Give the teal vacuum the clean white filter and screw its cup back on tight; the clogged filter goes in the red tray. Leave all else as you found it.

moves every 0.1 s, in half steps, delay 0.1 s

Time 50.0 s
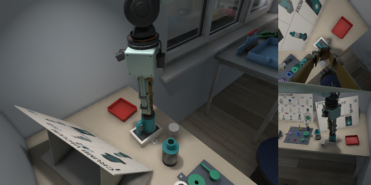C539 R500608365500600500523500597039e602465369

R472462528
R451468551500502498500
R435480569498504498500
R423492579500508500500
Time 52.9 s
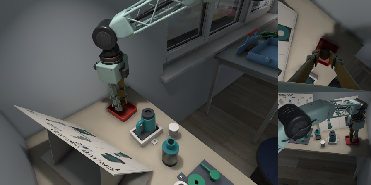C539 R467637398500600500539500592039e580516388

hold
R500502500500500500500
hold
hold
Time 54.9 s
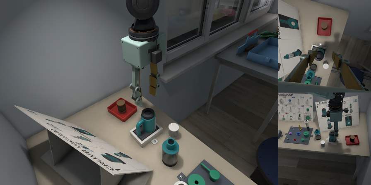C539 R501607374498600501572501569071e604462374

R586520438500524494500
R580534442498520496500
R569552451498516496500
R550564465500510496500
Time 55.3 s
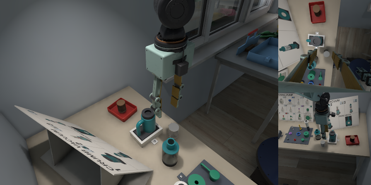C539 R519611361498600501583501556071e612452367

R525568482
R508558495
R500542500
R500522500
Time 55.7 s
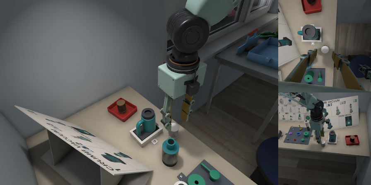C539 R526624356500600501585500552071e609456363

R500508500498500500500
hold
hold
hold
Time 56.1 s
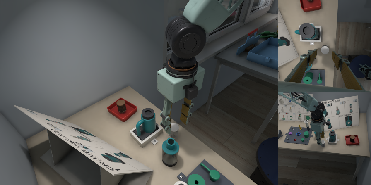C539 R526627356500600500585500552071e608458363

R497514508
R493530515
R493548515
R496552506
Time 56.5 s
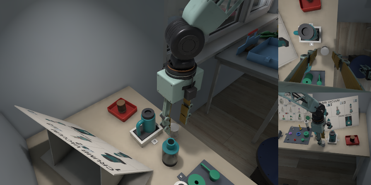C539 R525630358500600500585500552071e606460364

R500542502
R500526500
R502510500
hold
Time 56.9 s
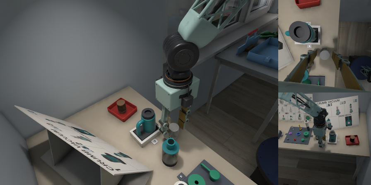C539 R525639358500600500585500552071e602465364

hold
hold
R498500500500500500460
R500500500500500500460
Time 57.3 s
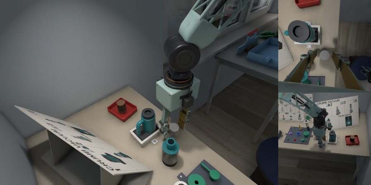C539 R525639358500600500585500552071e602465364

R500500502500500500460
R500500500500500500463
R500500500
hold
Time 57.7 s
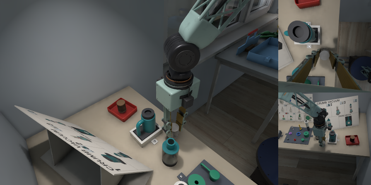C539 R525639359500600500585500552040e602465364

R500498500
R500484500
R500462500500498500500
R500428500500486500500
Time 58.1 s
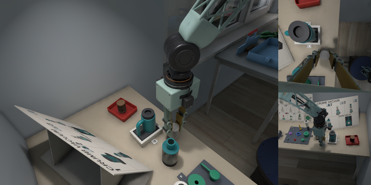C539 R525638358500600500585500552039e603465364

R500402500500470498500
R500388500500450498500
R494388500500436498500
R472398506502430498500
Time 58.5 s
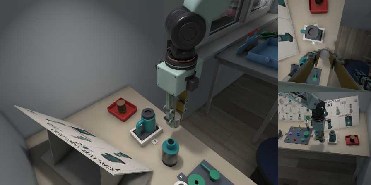C539 R525619358499600500572501569039e611453365

R449412514502432496500
R419448522500444496500
R403480525500460498500
R405510523500478500500
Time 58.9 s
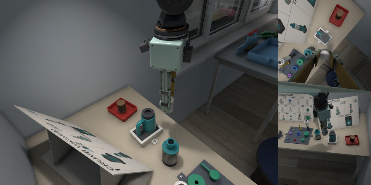C539 R515601361501600500533499595039e613451367

R425524519
R453530513
R478526506
R494516500
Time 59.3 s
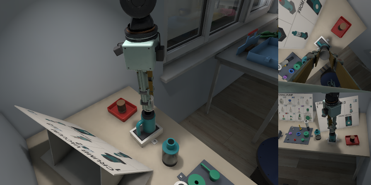C539 R500604365503600500523499597039e602465369

hold
hold
hold
R502506500
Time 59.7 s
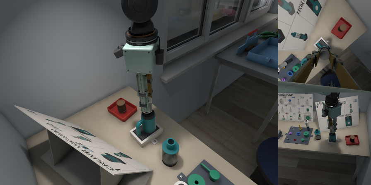C539 R499606365500600500523499597039e602465369

R504512500
R504516500
R502516500
R500514500
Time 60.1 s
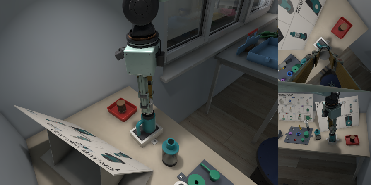C539 R500608365501600500523499597039e602465369

R500514500
hold
hold
R500500500
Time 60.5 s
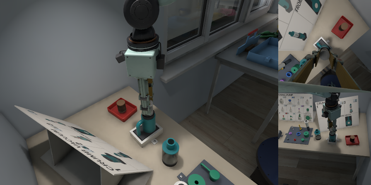C539 R500610365500600500523500597039e602466369

hold
hold
hold
R500500500500500500521
hold
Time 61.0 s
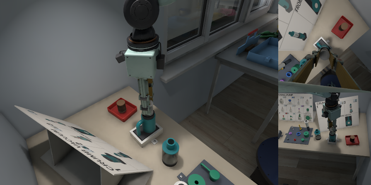C539 R500610365500600500523499597039e602466369

hold
hold
hold
hold
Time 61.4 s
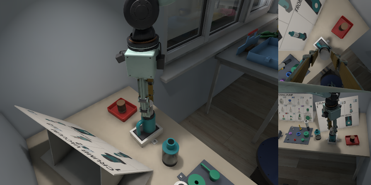C539 R500610365501600500523499597060e602466369

R500494500
R500480500
R502462496
R507446487
R518444467500500500500
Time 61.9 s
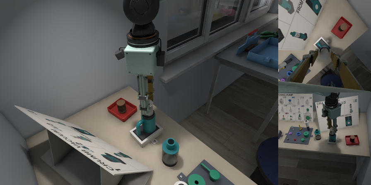C539 R500606365500600500523500597060e603464369

R534458436
R548478410500500500524
R553494398
R553506402
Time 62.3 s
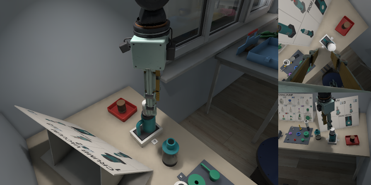C539 R506597353499600500524500597061e610455363

R548526410
R539548429
R523564460
R507564485
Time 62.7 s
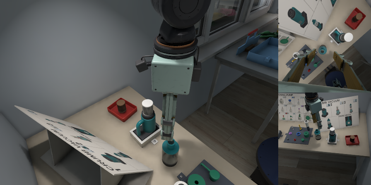C539 R516602334499600501524499597084e614452351

R500550498
R500528500
hold
R500502502
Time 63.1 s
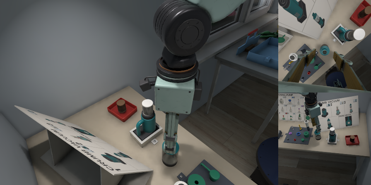C539 R517612332500600501524499597084e610457350

hold
hold
R500516500
R500534500
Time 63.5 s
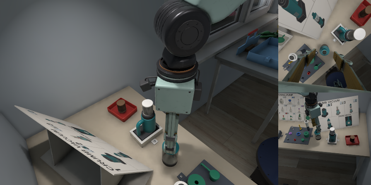C539 R517613332500600500523500597084e610457350

R500560500
R500574500
R500572500
R502556500
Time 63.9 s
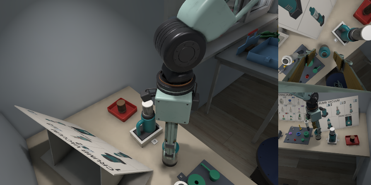C539 R517624332500600500523500597084e606463349

R502536500
R500524500
hold
R500502500
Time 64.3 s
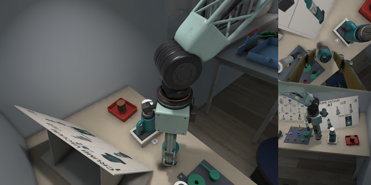C539 R517633332500600500524500597084e603468349

hold
hold
R500500500500500500460
hold
hold
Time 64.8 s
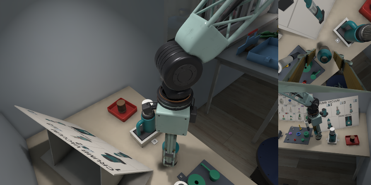C539 R518633332500600500524500597084e603468349

hold
hold
hold
R500498500
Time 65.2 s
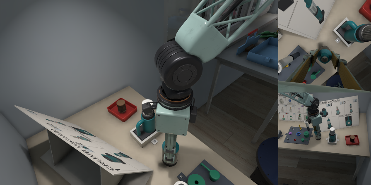C539 R518633332500600500524500597057e603468349

R500484500
R500464500
R500430500
R500404500
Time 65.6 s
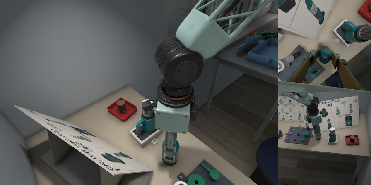C539 R518630332500600500524500597056e604466349

R502390500
R500388500
R498390502
R494390506
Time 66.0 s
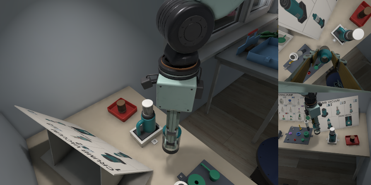C539 R518608332499600500524500597056e613454351

R484398525
R475410546
R463436571
R452462588
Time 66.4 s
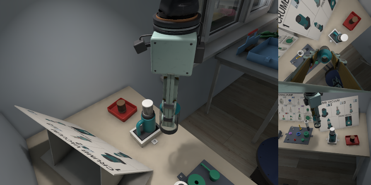C539 R515587337499600500523500597056e618447355

R444488596
R446504596
R454520585
R465532567
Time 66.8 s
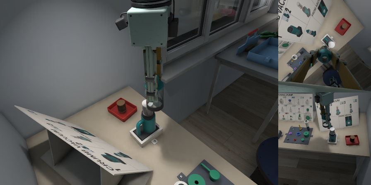C539 R505582356501600499523501597056e613452365

R479554538
R491568515
R498570504
R502556500
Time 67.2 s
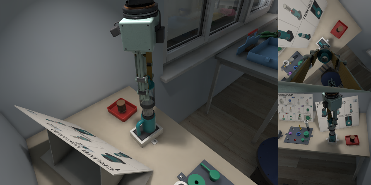C539 R499592365501600499524500597056e607459370

R502538500
R500522500
R500510500
hold
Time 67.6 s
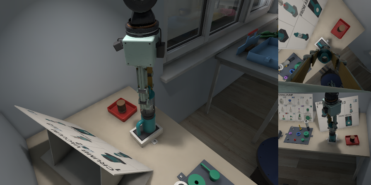C539 R500600365500600500524500597056e605462369

hold
hold
R500502502500516500500
R502504502500532500500
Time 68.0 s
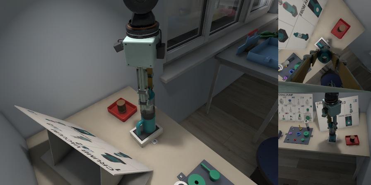C539 R500601365500600500525500597056e604462369

R502508500500538500500
R500508498500536500500
R498510500500536500500
R498512500500534500500
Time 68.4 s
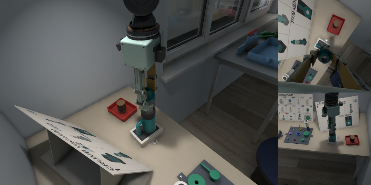C539 R500602365500600500550500587056e604462369

R500508500500522500500
hold
hold
R500502500500516500500
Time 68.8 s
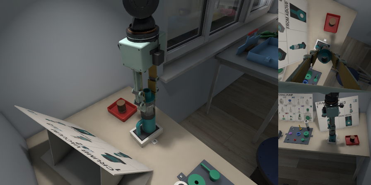C539 R500604365500600500561500579056e604463369

R500502500500536500500
R500502500500560500500
R500502500500576500500
R500502500500582500500
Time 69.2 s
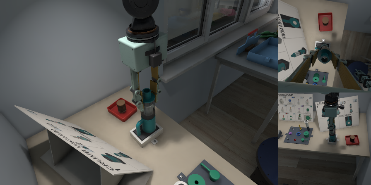C539 R500604365500600500583500555056e603463369

R500502500500582500500
R500502500500582500500
R500502500500584500500
R500502500500584500500
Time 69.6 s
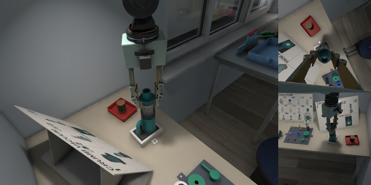C539 R500604365500600500600500497056e603463369

R500502500500584500500
R500502500500584500500
R500502500500584500500
R500502500500584500500
